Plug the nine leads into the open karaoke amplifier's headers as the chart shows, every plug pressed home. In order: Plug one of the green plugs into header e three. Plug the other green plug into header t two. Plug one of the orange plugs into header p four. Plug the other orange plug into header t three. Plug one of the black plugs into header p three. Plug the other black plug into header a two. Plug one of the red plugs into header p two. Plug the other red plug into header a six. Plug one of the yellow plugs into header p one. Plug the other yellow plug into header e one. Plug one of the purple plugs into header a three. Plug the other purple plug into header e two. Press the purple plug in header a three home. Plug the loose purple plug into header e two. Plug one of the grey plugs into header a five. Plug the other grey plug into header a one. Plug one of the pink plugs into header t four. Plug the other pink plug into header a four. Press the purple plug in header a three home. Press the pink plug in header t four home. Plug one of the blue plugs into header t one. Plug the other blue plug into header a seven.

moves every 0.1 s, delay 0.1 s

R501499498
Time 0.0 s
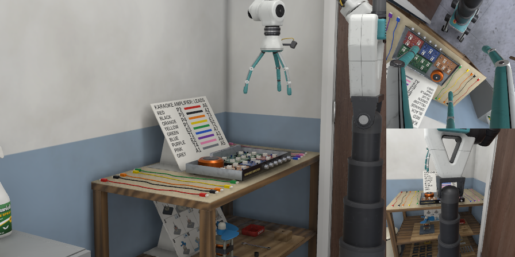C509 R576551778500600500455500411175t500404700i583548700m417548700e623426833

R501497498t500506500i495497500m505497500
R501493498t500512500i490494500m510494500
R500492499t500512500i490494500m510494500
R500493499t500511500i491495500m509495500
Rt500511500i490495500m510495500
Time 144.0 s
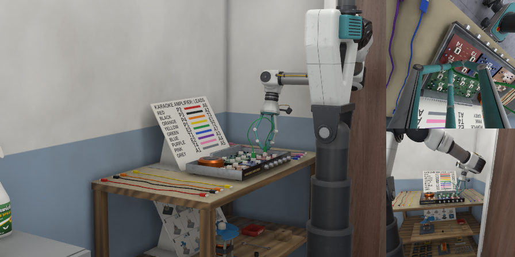C509 R582618853487597479447476419006t500496696i511504698m489506698e657539803

R499501499i477494491
Rm522490491
R500502498
R501502498
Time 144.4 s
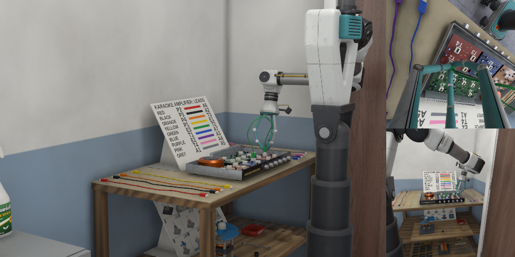C509 R581619853488597479443476421006t500496696i510504698m489506698e656539803

R502502498
hold
R502502499i477494492m523491491
R501502499t500506498
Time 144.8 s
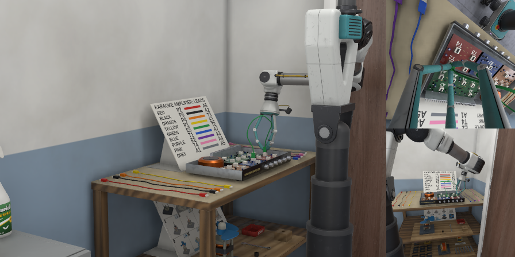C509 R582619853488597479443476421005t500497696i510504698m489506698e656539803

Ri476495491
R500503498m522490491
hold
hold
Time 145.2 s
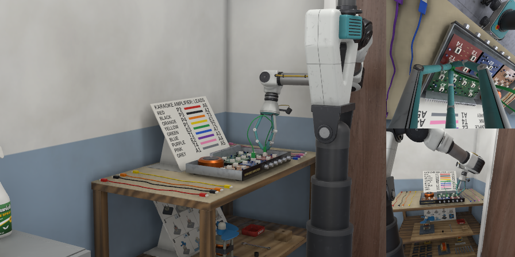C509 R582619853488597479443476421005t500497696i511505698m490507698e656539803

Ri476495491
hold
Rt500505498
R500502497
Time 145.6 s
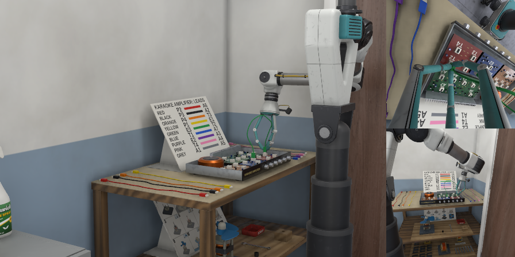C509 R582619853488597479443476421005t500497696i510505698m490507698e656539803

hold
hold
Rm523491491
hold
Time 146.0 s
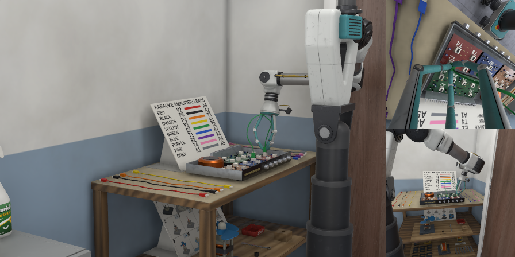C509 R582619853488597479443476421005t500497696i510505698m490507698e656539803

Rt500504499
Ri475496491
hold
hold
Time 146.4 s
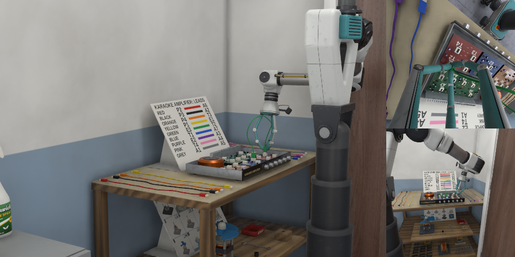C509 R582619853488597479443476421006t500497696i510505698m490507698e656539803

R501503498t500504498
R501504498t500508496i469492487m529487487
R500504498t500509496i468492486m530487486
R499505498m531487486
Rm530487486
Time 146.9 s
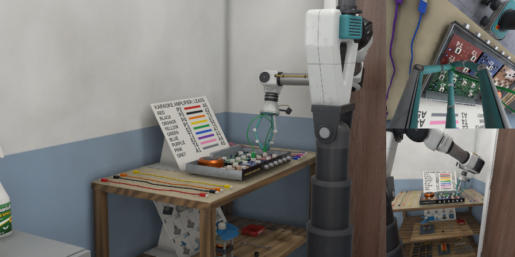C509 R582619853488597479443476421005t500498695i510505698m490507698e655539803

R499505497i469493487
R500505497t500507497
R501505496
R502506497t500507498i468493487
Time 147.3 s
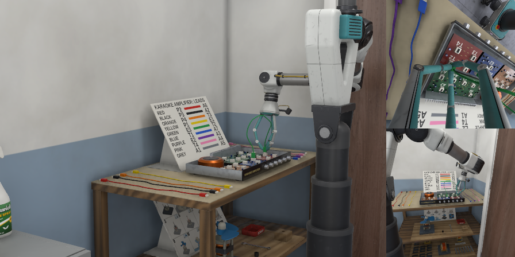C509 R581619853488597479443476421004t500498695i510505698m490507698e655540803

R502506498t500506498
R502506499m530488487
R501506499
R500506498
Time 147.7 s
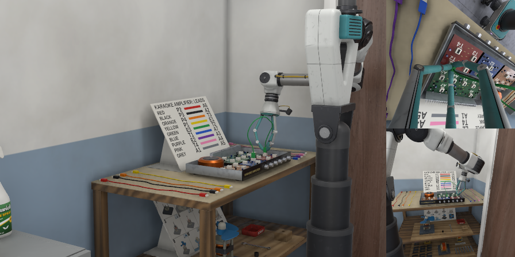C509 R582620854488597479443476421005t500498695i510505698m490507698e655540803

Rm530488486
R500506497
R500506497t500505498
Ri468494486
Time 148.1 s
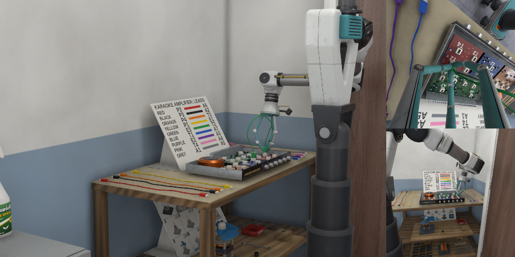C509 R582620854488597479443476421004t500498695i510505698m490507698e655540803

hold
hold
Rt500504499
Rm531489486
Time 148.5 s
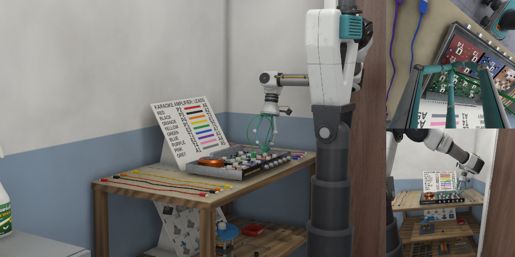C509 R582620854488597479443476421004t500499695i510505698m490507698e655540803

hold
Rt500506498i465492485m534487484
R500506496
R499507496
Ri464492484
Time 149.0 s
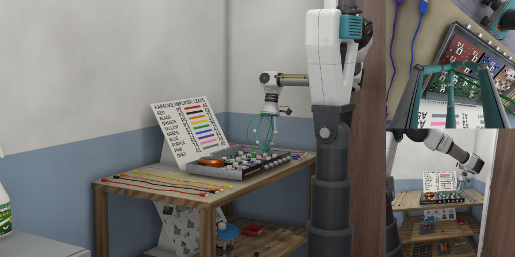C509 R582620854488597479443476421004t500498695i510505698m490507698e655540803

R499508496
R500507497i464493484
hold
R500506497t500505498
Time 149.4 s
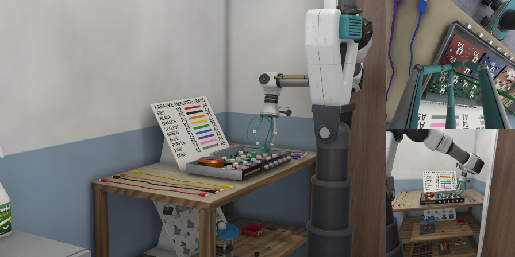C509 R582621854488597479443476421004t500498695i510505698m490507698e655540803

R500507497
hold
Rm535488484
hold
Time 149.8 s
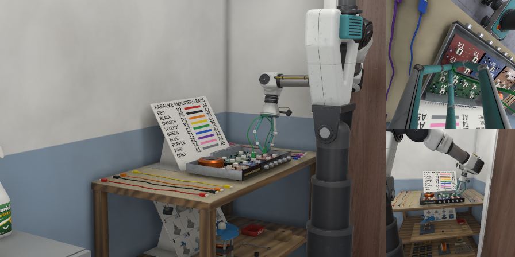C509 R582621854488597479443476421004t500498695i510505698m490507698e655540803

Rt500504499
hold
Rm535488483
hold
R500506496t500501500i467495487m532491486
R500503496t500498502i474496491m526494490
R500500496t500497502i483496495m518495494
R500499497t500500499i494499498m506499498
R501498497t500503498i499500500m501500500
R501493497t500502498i500501500m500501500
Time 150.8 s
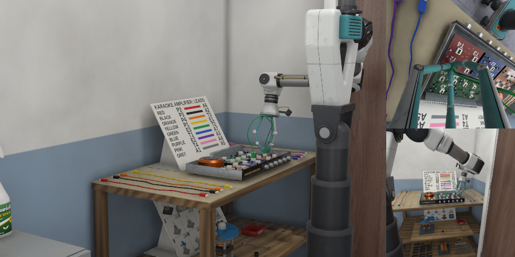C509 R582621853488597479443476421007t500495697i511504698m489506698e655540803

R500486497t500500499i500501500m500501500
R500479497t500498500i501502500m500501500
R500475497t500493501i504504500m497503500
R500475498t500483503i510507500m489506500
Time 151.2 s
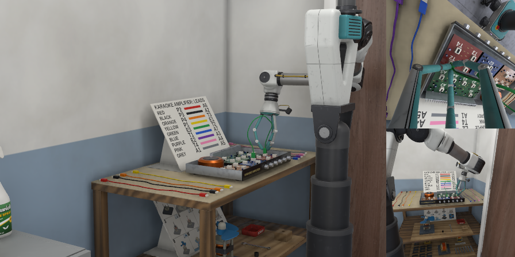C509 R582618853488597479443476421009t500496695i512506698m487508698e656539803

R500476498t500478503i514509501m485508501
R500477499t500477503i516510501m483509501
R500478498t500479502i516509501m484509501
R500479498t500481500i516509500m484509500
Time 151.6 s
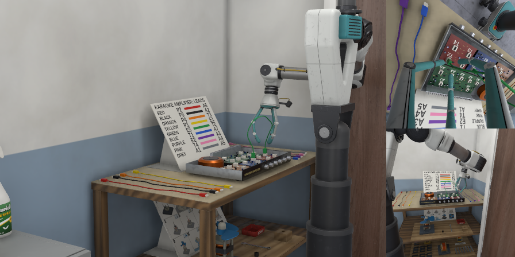C509 R582611853488597479443476421049t500471699i527516699m472516699e658536804

R501480498t500484500i514508500m486508500
R501480498t500490500i508505500m492504500
R501480498m497501500
R500480498
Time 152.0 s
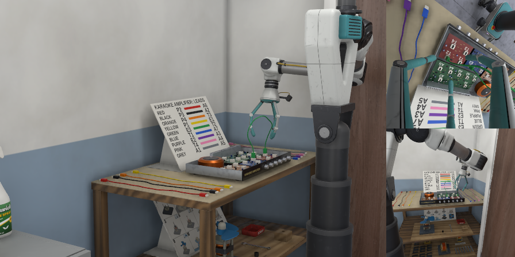C509 R582604853488597479443476421091t500449700i545526699m455526700e658534805

R500480498
R500480499
R500480499
R501479499
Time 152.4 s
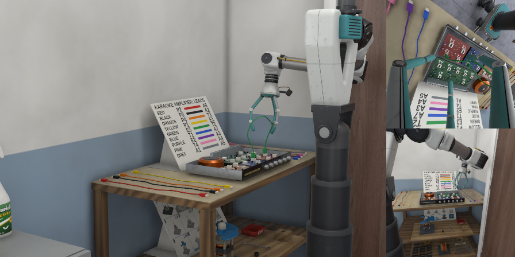C509 R582598853488597479443476421092t500448700i545526700m454526700e659531806

R501478498
R500476498
R500472498
R500463498
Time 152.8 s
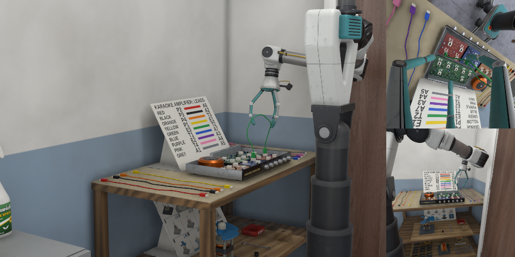C509 R582592853488597479443476421092t500448700i545526700m454526700e659529806

R500454498e498483506
R500447498e499474508
R501447498e498474508
R501461498
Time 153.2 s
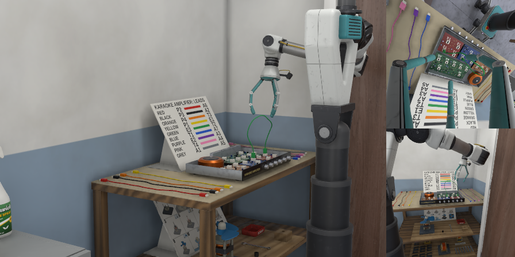C509 R582579853488597479443476421092t500448700i545526700m454526700e659524808

R501478498
hold
hold
hold
